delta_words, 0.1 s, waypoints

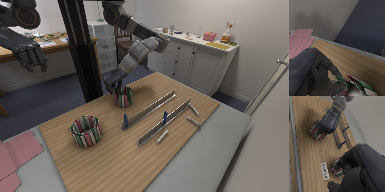R -369 223 423, 0 100 0, 100 0 6, 14, tips 15 26 124, 15 68 125, 7 44 74, -10 41 66, -21 39 59. L -136 392 527, -3 100 -2, 98 3 21, 2, tips 15 -34 124, 16 -57 126, 6 -45 63, -10 -43 56, -22 -42 51. Base. Camera 473, 3 61 79, 100 -4 0

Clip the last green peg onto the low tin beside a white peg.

R near 1 tipaway 0 open 1t500501500i499500500m500500500r500500499l500500499 L down 1 tipaway 0 open 3t500503500i499498500m500500500r500500500l501501501 B500500500
